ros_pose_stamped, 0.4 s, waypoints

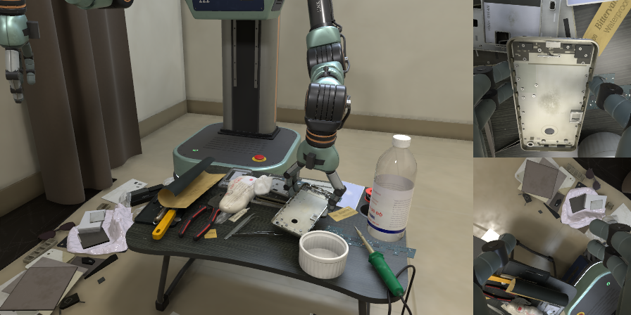R 673 -250 574, -10 -20 -97, -78 -60 20, 73, tips 0 -46 146, 12 45 147, -12 45 147. L 495 344 327, -18 -6 -98, 28 95 -11, 76, tips 0 46 145, 12 -47 146, -12 -46 146. Camera 1236 428 727, -87 -31 -38, -34 94 0
right_pose: {position: {x: 0.6725, y: -0.2496, z: 0.5745}, orientation: {x: 0.894, y: -0.434, z: -0.003, w: 0.113}}
right_gripper: {position: 0.0734}
right_thumb: {thumb_x: 0.0000, thumb_y: -0.0460, thumb_z: 0.1459}
right_index: {index_x: 0.0115, index_y: 0.0446, index_z: 0.1469}
right_middle: {middle_x: -0.0115, middle_y: 0.0445, middle_z: 0.1469}
left_pose: {position: {x: 0.4947, y: 0.3437, z: 0.3274}, orientation: {x: -0.147, y: -0.984, z: 0.043, w: 0.085}}
left_gripper: {position: 0.0756}
left_thumb: {thumb_x: 0.0000, thumb_y: 0.0462, thumb_z: 0.1454}
left_index: {index_x: 0.0115, index_y: -0.0467, index_z: 0.1464}
left_middle: {middle_x: -0.0115, middle_y: -0.0464, middle_z: 0.1465}

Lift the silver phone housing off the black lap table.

right_pose: {position: {x: 0.6726, y: -0.2495, z: 0.5745}, orientation: {x: 0.894, y: -0.434, z: -0.003, w: 0.113}}
right_gripper: {position: 0.0738}
right_thumb: {thumb_x: 0.0000, thumb_y: -0.0462, thumb_z: 0.1459}
right_index: {index_x: 0.0115, index_y: 0.0449, index_z: 0.1469}
right_middle: {middle_x: -0.0115, middle_y: 0.0449, middle_z: 0.1469}
left_pose: {position: {x: 0.5012, y: 0.3430, z: 0.3519}, orientation: {x: -0.152, y: -0.984, z: 0.041, w: 0.082}}
left_gripper: {position: 0.0609}
left_thumb: {thumb_x: 0.0000, thumb_y: 0.0299, thumb_z: 0.1436}
left_index: {index_x: 0.0115, index_y: -0.0329, index_z: 0.1456}
left_middle: {middle_x: -0.0115, middle_y: -0.0319, middle_z: 0.1456}
